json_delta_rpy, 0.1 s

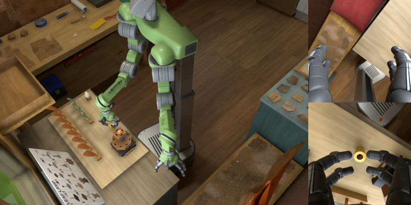R 398 31 71, -1 0 -100, -69 73 1, 26, tips 18 -21 131, 18 21 131, -18 21 131, -18 -21 131. L 237 535 189, 8 18 -98, 77 -64 -5, 126, tips 18 74 147, 18 -74 147, -18 -74 147, -18 74 147. Base. Camera 502 1039 1540, -23 -56 -80, -88 46 -6

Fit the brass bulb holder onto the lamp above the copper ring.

{}
